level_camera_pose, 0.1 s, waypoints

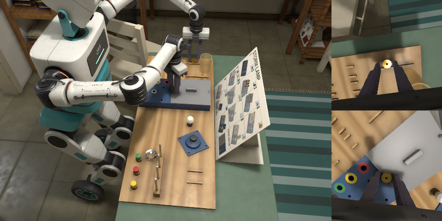R 21 976 954, 0 100 1, 61 0 -79, 34. L 133 998 1207, 0 100 1, 100 0 -10, 34. Base. Camera 1049, -1 77 64, 100 2 0
R505744489500600501561500421034 L533749552500600501600500490034 B500500500

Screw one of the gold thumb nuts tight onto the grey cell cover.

R505744488500600500568500426034 L533749552500600501599500490034
